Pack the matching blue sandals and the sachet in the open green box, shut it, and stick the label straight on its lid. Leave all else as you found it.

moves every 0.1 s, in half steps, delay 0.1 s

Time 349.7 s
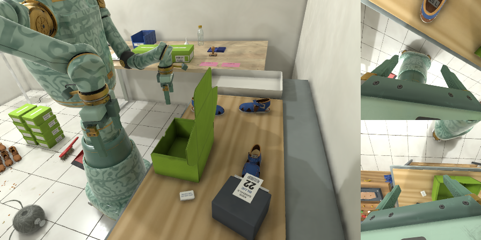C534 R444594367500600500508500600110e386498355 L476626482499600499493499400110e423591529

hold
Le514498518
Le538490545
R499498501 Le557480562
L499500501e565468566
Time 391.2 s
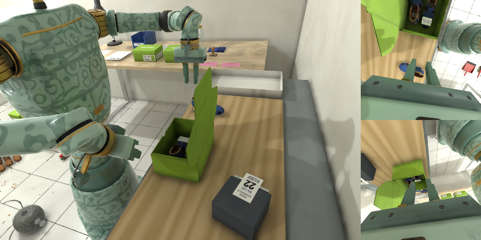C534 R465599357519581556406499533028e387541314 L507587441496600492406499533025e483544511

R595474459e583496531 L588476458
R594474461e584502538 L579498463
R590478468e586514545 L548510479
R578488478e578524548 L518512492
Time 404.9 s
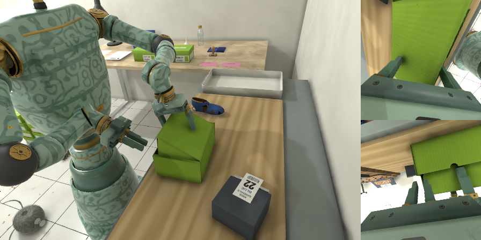C534 R461617386586540469533500594016e404577333 L490618405525596492408526530097e476565483

L485504505510500531500
L485506505510500531503
L485510505509500526500
L488514505507500522500
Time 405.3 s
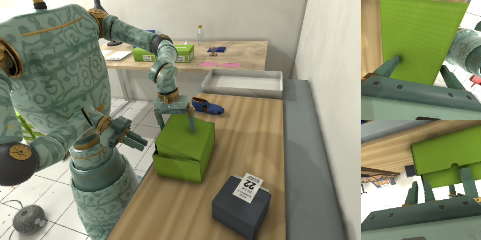C534 R461617386586540469533500594016e404577333 L487619406506600498405506531106e475564480

L489518503507500522500
L492516503507500522500
L496514502507500522500
L499512501507498519500
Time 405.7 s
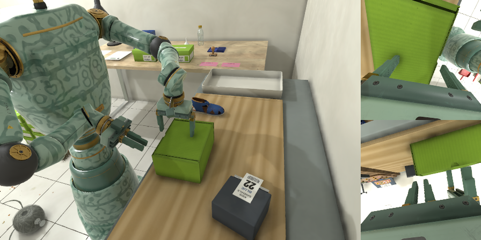C534 R461617386586540469533500594016e404577333 L486621406492600502405491531105e474565476

L499514501505500512500
hold
hold
hold
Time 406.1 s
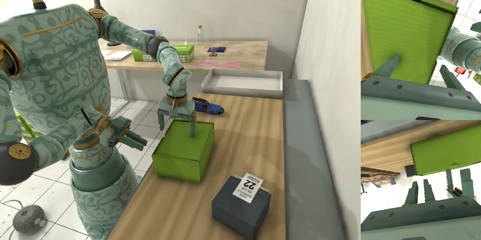C534 R461617386586540469533501594016e404577333 L486621406489599503406489531104e473564474

hold
R503500497
hold
hold
hold
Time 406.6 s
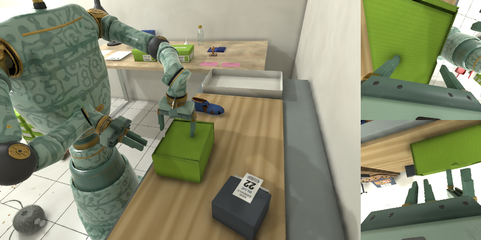C534 R461617386586540469533500594016e404577333 L486621406490599503406489531104e473564475

R503498497491484519504 L501484501
R501496496480468538509 L509456505500502508500
R496494496473454551500 L529446534486514506500
R487494499471446557504e515374468 L542458567470530500491
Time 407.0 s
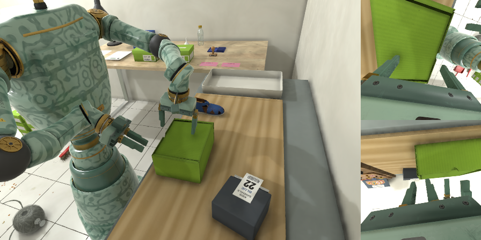C534 R461617384580557480512517598025e406564327 L489614408487599501407487535105e476562479

R486492504472438555500e504368471 L552478583452546494500
R485492502475432552504e492378476 L553490579441556488477e491566645
R480490498480428549500e476398479 L549492568438560480500e472574631
R477488498484424545504e469422483 L542490559438560474486
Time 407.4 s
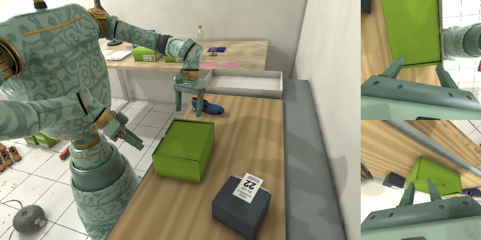C534 R457615384557582501457529585033e405539322 L500611425489594466428515567082e476573508

R479486500491422540500e472428489 L538486553439556467500
R477484501495422536504e483434498 L537486549441550461486
R479482500500424530500e484456499 L537484546445544456500e470530543
R479482497506428527500e483498493 L535484545446540455486e449544548
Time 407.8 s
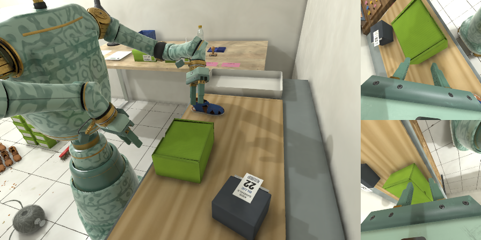C534 R453612384527594521413515546041e400527321 L509608435492574433465561572054e466583525

R477478493508434524500e481520488 L537482552445536448500e447550538
R474476493511444518500 L542480564444534442500e449548527
R481478497509462511500 L546478568455524449500
L542484564470514465500
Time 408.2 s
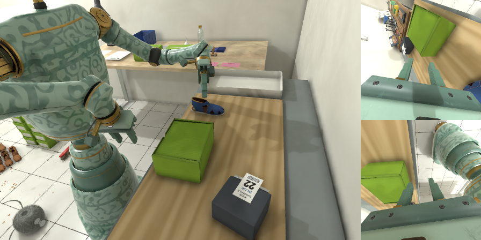C534 R448608383504594534400501509041e396529319 L518603448497546411508589545040e457592531

L528490544483508483500
R499500499500498500500 L511496518
R499500499
R499500499500500500500
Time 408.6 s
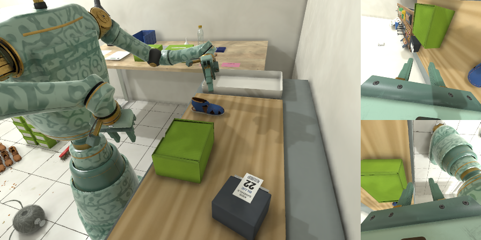C534 R448607383503594535400500507041e396529319 L522602454497539408517591538040e457592532

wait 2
R499500501
hold
R497500500
R497500500
hold
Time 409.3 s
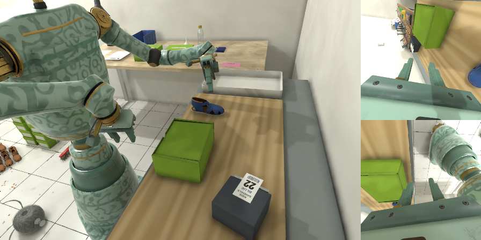C534 R448608383503594535400500507041e396530318 L522602454497539408517591538040e457592532

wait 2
B502498498
B506495495
B510492492
B513489488
